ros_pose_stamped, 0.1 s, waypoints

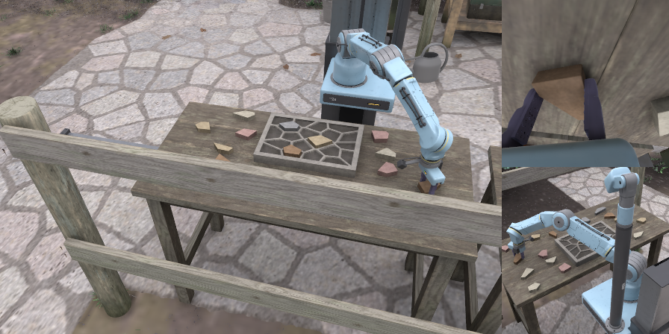R 643 354 26, 0 1 -100, -87 -49 0, 52. Base. Camera 1862 172 1184, -68 -26 -69, -30 95 -6
pose: {position: {x: 0.6427, y: 0.3545, z: 0.0258}, orientation: {x: -0.862, y: 0.507, z: 0.001, w: 0.003}}
gripper: {position: 0.0516}
base: {forward: 0.0000, left: 0.0000, turn_left: 0.000}

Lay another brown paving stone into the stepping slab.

pose: {position: {x: 0.6334, y: 0.3290, z: 0.0576}, orientation: {x: -0.863, y: 0.506, z: 0.001, w: -0.004}}
gripper: {position: 0.0423}
base: {forward: 0.0001, left: 0.0000, turn_left: 0.000}
